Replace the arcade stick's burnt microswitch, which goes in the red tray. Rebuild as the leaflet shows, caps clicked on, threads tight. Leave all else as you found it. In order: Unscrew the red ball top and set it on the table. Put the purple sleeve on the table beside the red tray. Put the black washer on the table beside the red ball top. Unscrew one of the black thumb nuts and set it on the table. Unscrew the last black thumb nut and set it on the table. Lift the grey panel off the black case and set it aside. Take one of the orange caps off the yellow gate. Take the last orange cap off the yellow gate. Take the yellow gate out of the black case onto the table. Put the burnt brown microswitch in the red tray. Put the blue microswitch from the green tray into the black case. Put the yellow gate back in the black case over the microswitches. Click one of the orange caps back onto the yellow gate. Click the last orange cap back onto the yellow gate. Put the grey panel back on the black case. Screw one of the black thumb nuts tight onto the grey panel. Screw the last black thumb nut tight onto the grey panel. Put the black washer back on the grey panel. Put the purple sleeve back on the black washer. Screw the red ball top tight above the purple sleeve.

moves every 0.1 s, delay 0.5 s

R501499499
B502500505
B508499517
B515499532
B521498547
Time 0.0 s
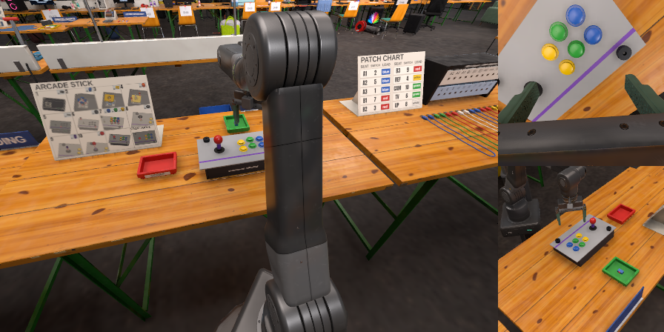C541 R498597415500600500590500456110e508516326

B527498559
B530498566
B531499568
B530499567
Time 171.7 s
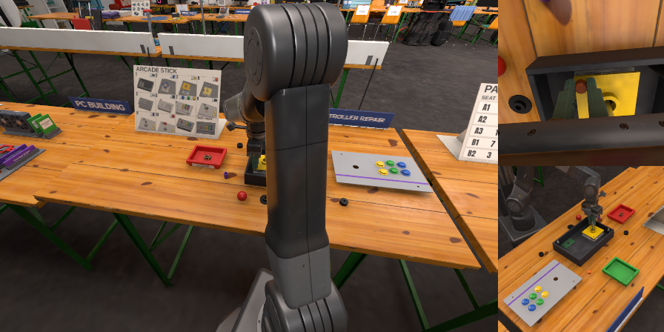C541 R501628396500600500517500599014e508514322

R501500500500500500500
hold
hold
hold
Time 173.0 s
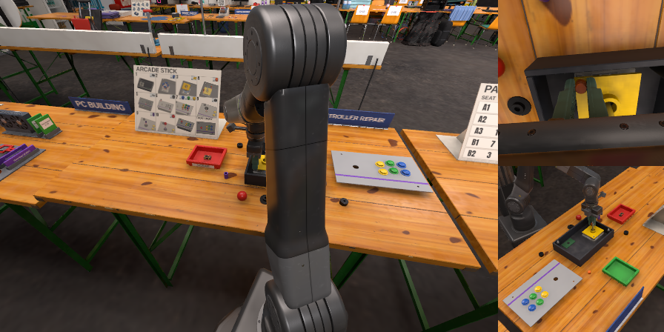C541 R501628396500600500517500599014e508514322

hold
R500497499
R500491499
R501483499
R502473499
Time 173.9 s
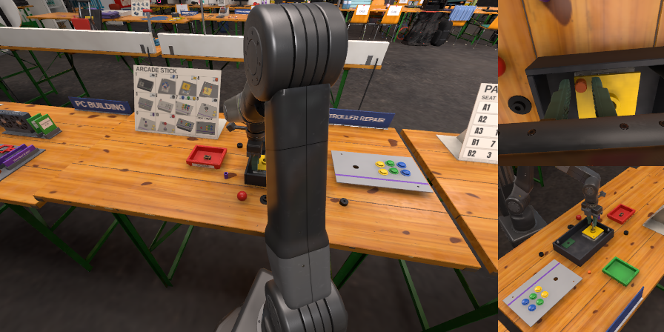C541 R501625396500600500517500599027e509513320

R543492521
R546500523
R546502522
R546504522
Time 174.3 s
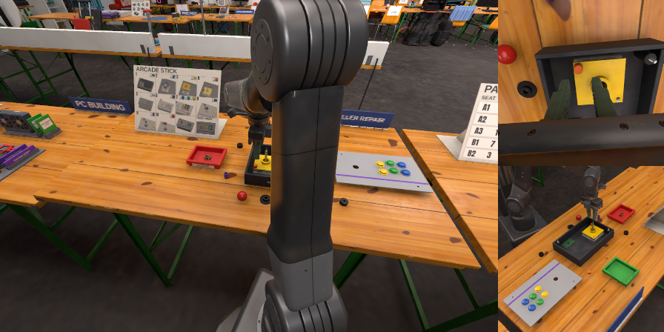C541 R505611398500600501517499599027e513511315

R546506522
R546507522
R545507522
R545508521
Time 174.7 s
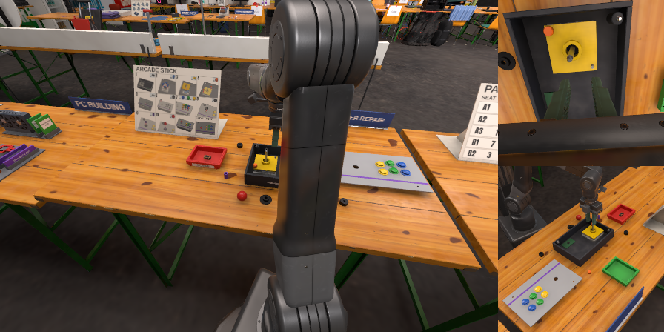C541 R523608408499600500517500599027e518514323

R545509521
R543511521
R538515518
R528521513
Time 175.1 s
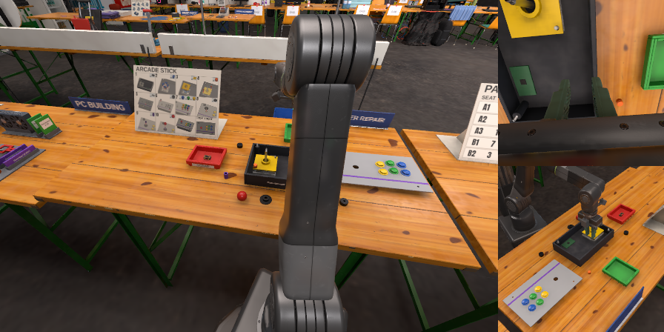C541 R543611418499600500517500599027e525520335

R518525508
R509525504
R504520501
R501511499
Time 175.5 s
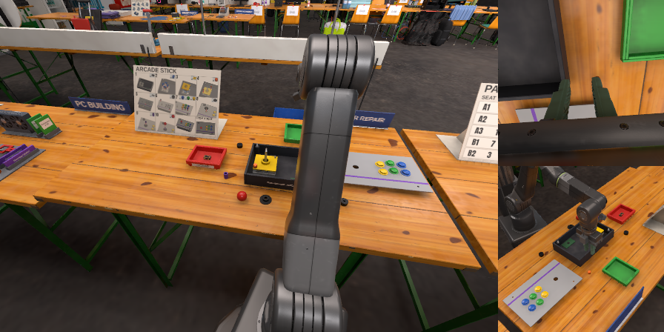C541 R562616427499600500517500599027e533529346

hold
hold
hold
hold
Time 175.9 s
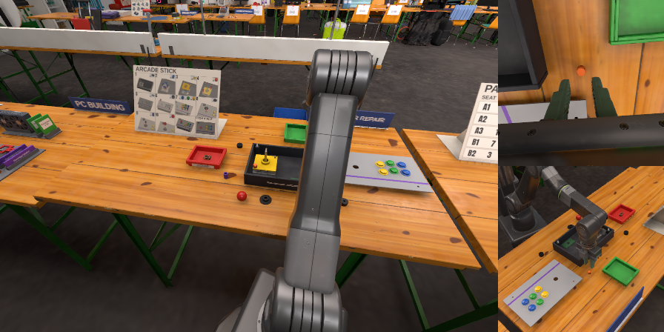C541 R569626431500600500517500599027e536534352

hold
R499499499
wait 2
R500501499
R500508499
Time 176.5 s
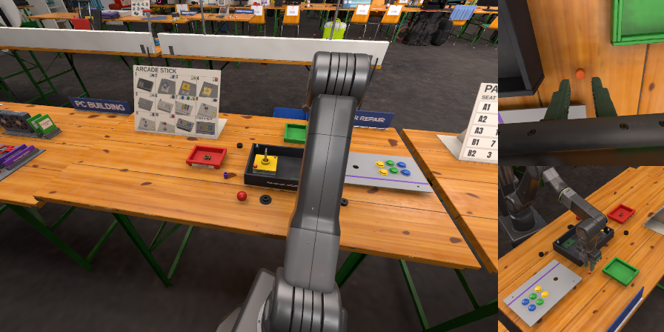C541 R570628431500600500517500599027e536534352

R499515499
R499516499
R500514499
R500511499
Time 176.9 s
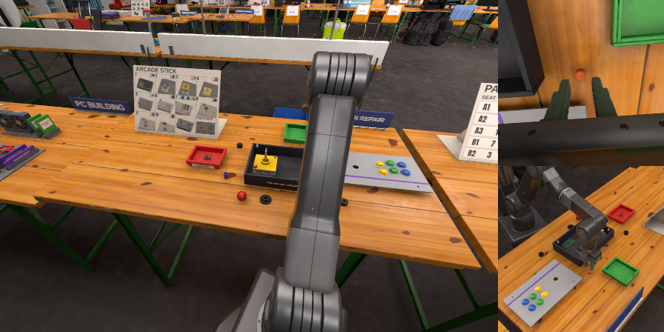C541 R569628431500600500517500599027e536534352

R500509499
R500505499
hold
hold
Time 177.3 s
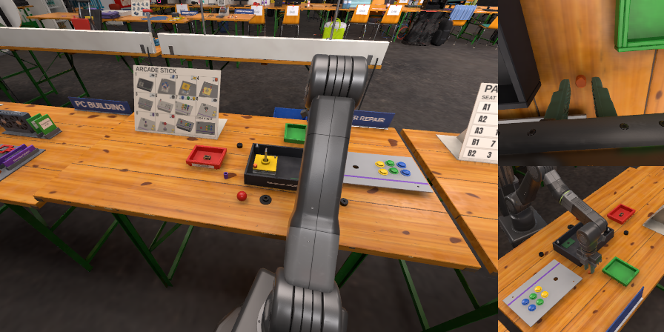C541 R569635431500600500517500599027e537536354

R500499499500500500480
hold
hold
hold
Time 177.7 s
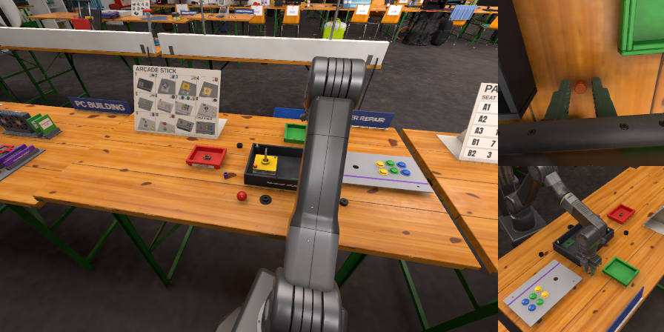C541 R569638431500600500517500599027e537537355

hold
hold
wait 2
R500487499
R500472499
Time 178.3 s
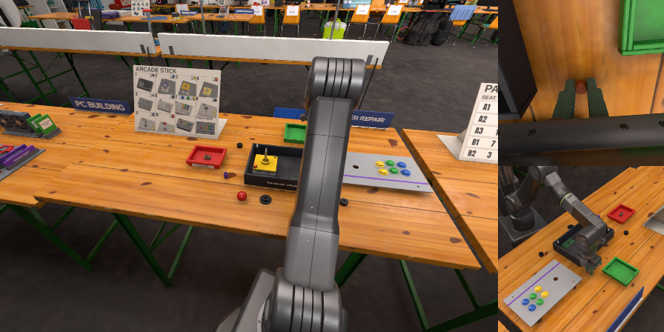C541 R569638431500600500517500599014e537537355

R500459499
R498455498
R489462494
R479472490
R466485484
R455494480
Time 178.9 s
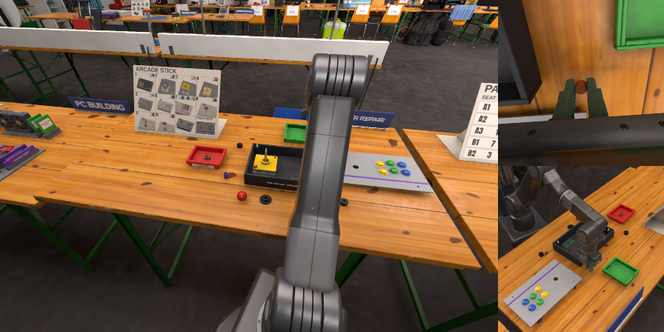C541 R569627431500600500517500599014e536533351

R450498478
R450498478
R450498478
R451499478
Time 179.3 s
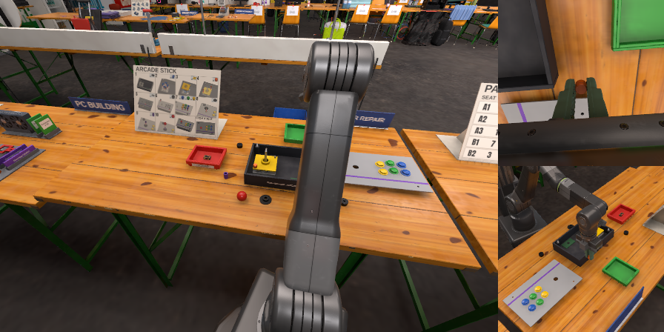C541 R560615427500600500517500599014e531527344

R454502479
R460505481
R474511487
R488516493
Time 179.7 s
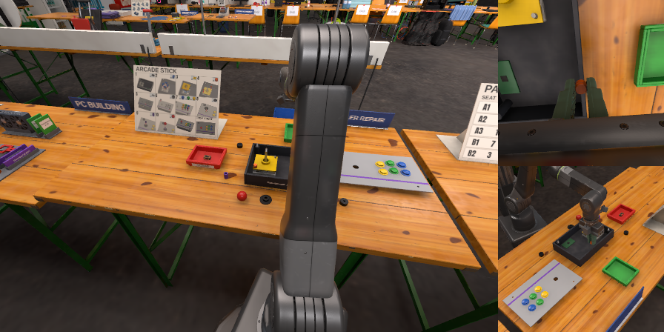C541 R538614418500600500517500599014e522519334

R497512498
R499504499
hold
hold
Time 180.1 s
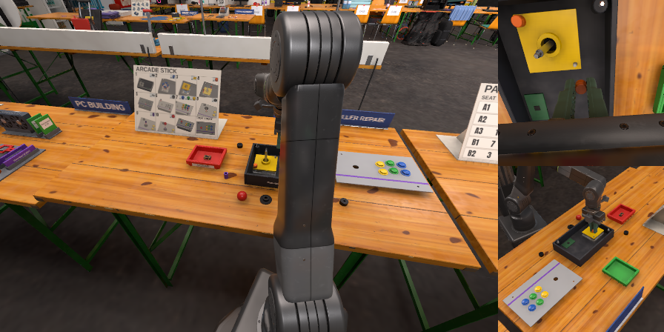C541 R522617410500600500517500599014e516516328

R501506499
R500513499
R500513499
R500508499
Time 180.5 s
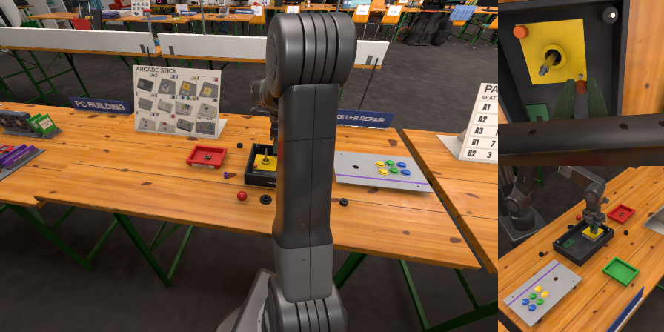C541 R520621410500600500517500599014e515517329

R500506498
R500506498
R501505499
R500505499
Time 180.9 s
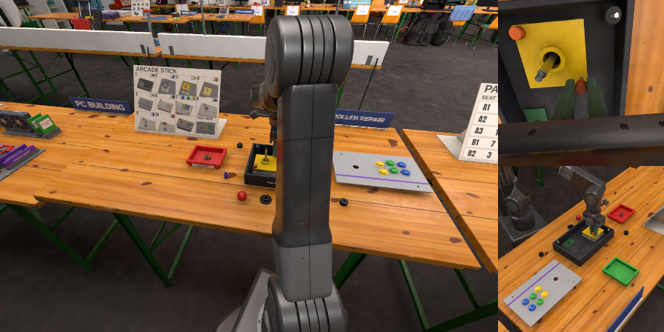C541 R520625410500600500517500599014e515518331

R500505499
R500507499
R500507499
hold
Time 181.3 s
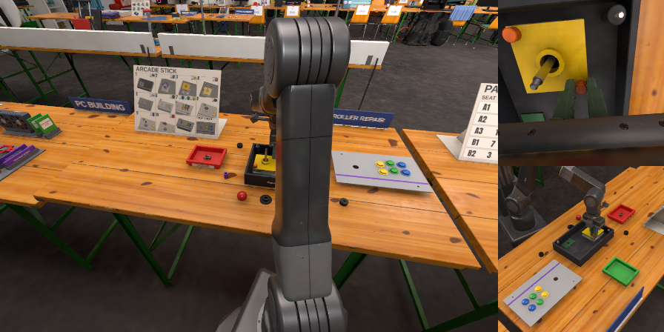C541 R521628410500600500517500599014e515519332

hold
R500500500500500500500
hold
hold
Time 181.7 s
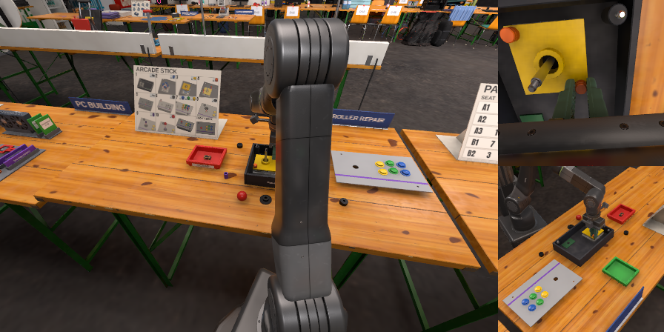C541 R521628410500600501517499599014e515519333

hold
R500499499
hold
hold
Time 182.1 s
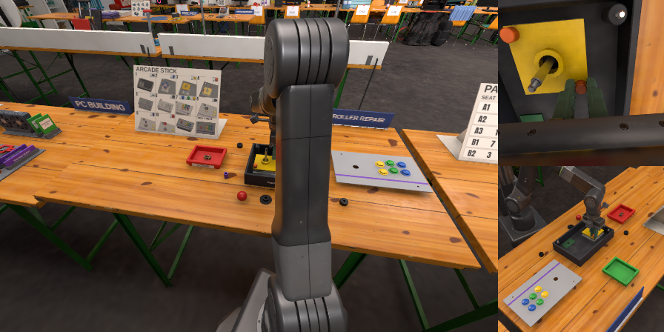C541 R521628410500600500517500599014e515519332

hold
R500499499500500500514
R500499499500500500513
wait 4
R501498499
R500491499
R500482498
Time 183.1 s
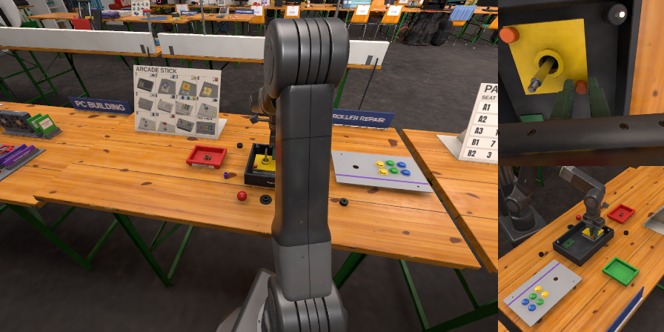C541 R521628410500600500517500599028e515519332

R500471498
R501463499500500500540
R502462499500500500540
R506469498499500500540
R518482497499500500539
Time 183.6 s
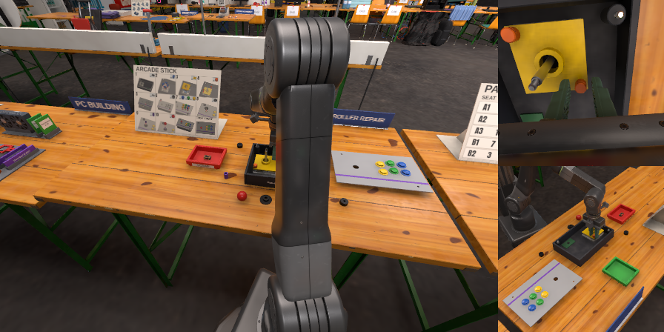C541 R520625410500600500517500599027e515518330

R531494496
R543501494
R550504494
R553505493
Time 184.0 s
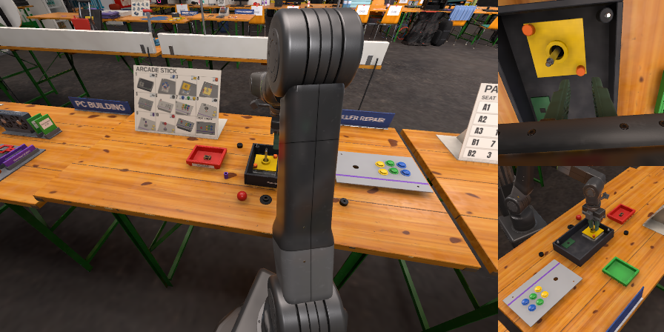C541 R521610410500600500517499599046e516515324

R554505493
R554504493
R553504494
R553505494
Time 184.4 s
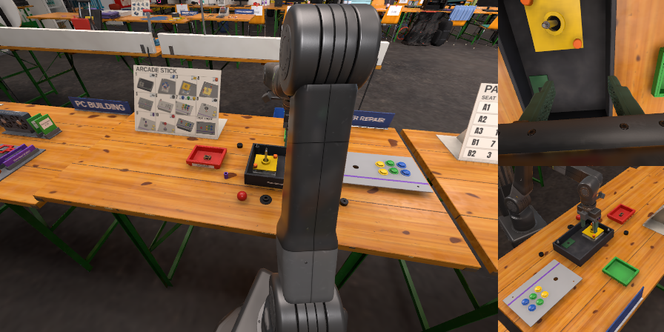C541 R536608408500600500517500599074e522515324

R553505493
R553505493
R553504494
R553504494
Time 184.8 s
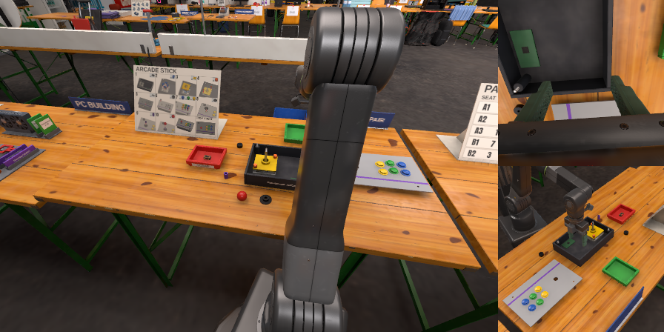C541 R559611406500600500517500599074e531516327

R553504493
R553505493
R552506494
R548507494
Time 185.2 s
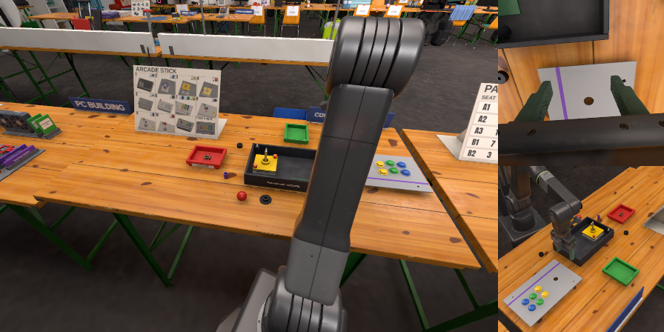C541 R583613404500600500517500599074e541520331

R541510495
R526515496
R512518498
R503511499
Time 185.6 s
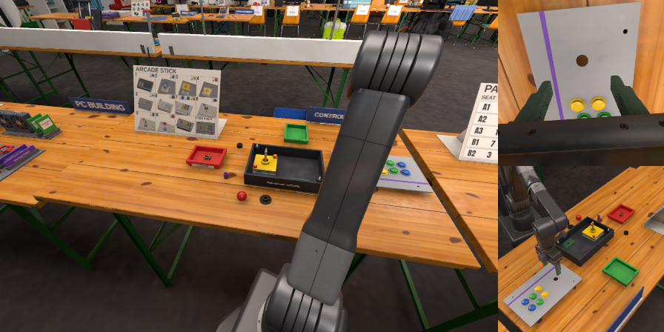C541 R606615401500600500517500599074e553526335

hold
hold
hold
R498510500500500499500
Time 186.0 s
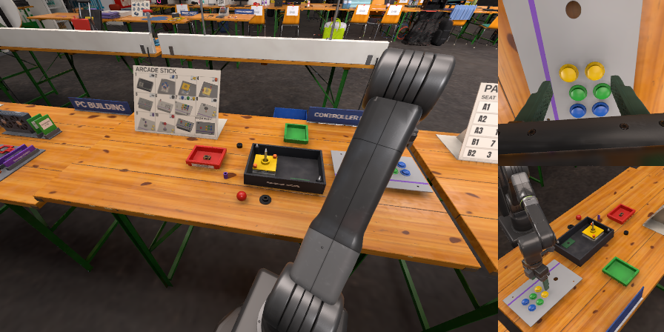C541 R621621400500600499517501599074e560531338

R498519500500500498500
R499518500
R499512499
R499509499
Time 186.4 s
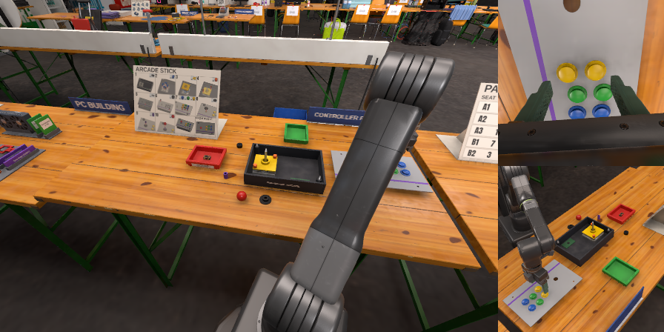C541 R622623400500600500517500599074e561531338

R500507499
R500504499
hold
hold
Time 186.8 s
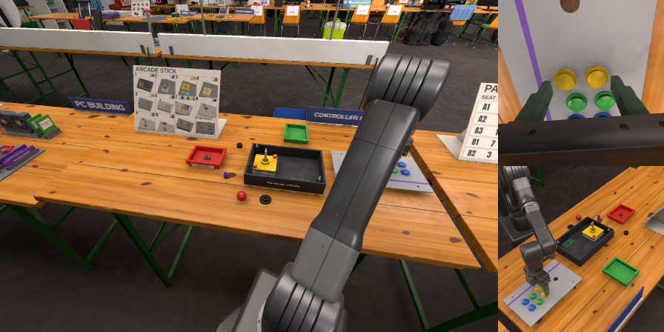C541 R622630400502600499517500599074e561533340

R499500500500500500495
hold
hold
hold
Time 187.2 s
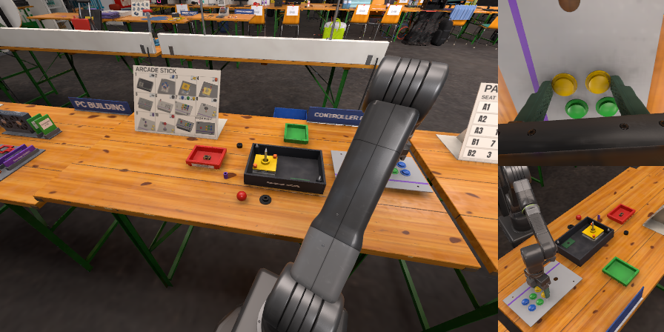C541 R622633400502600500517500599074e562534341

R499500499500500500496
hold
hold
hold
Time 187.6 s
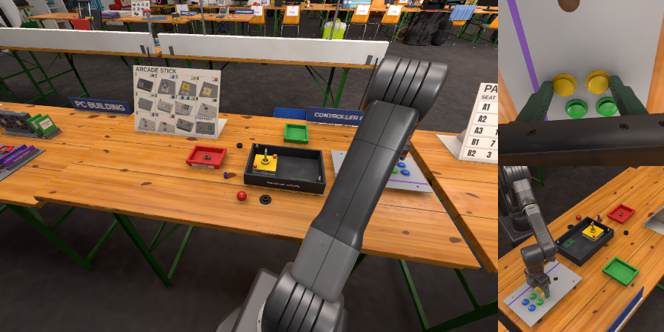C541 R622633400502600500517500599069e562534341

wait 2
R499495499500500500495
R499488499
R499477500
R498468499
R493462499
R485461500
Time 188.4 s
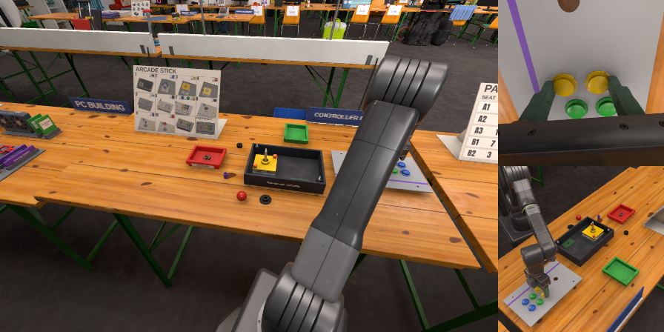C541 R622633400502600500517500599068e562533341

R474467500500500500504
R465477500
R459486500
R457490500
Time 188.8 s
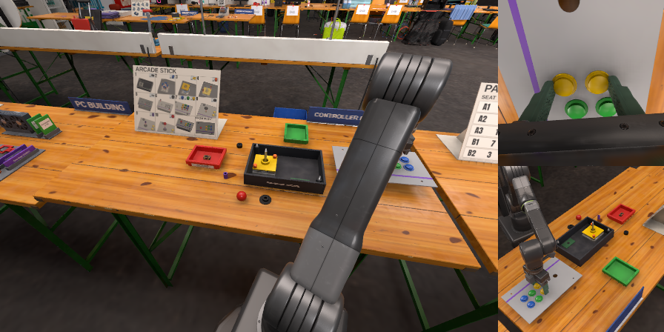C541 R621623399502600500517500599068e559530337

R457492499500500501500
R457492499
R457492499
R457492500
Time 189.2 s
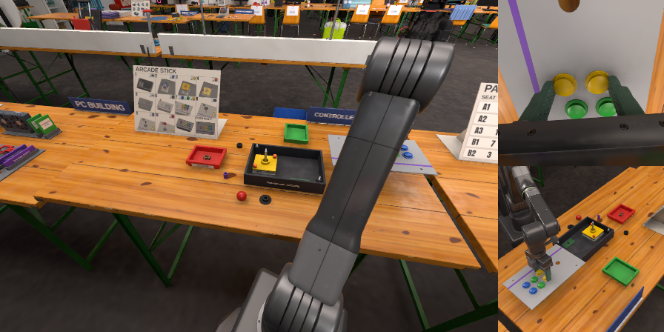C541 R609611400502600500517500599067e549523332

R457492500
R457493499500500501500
R457493499
R457493499
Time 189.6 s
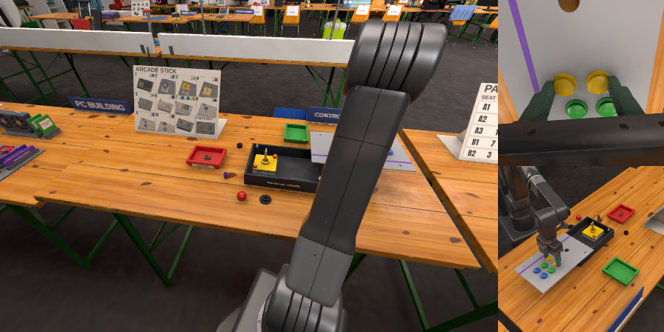C541 R590608400502600500517500599067e540517326

R457493499
R457493499
R457493500501500501500
R457494499
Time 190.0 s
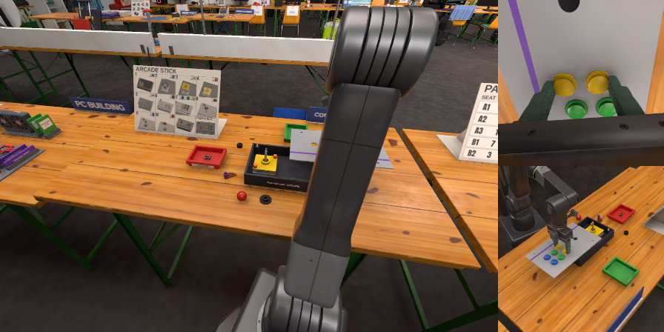C541 R571605400501600500517500598067e532514321

R459497499500500501500
R463501499
R475509499
R488514499
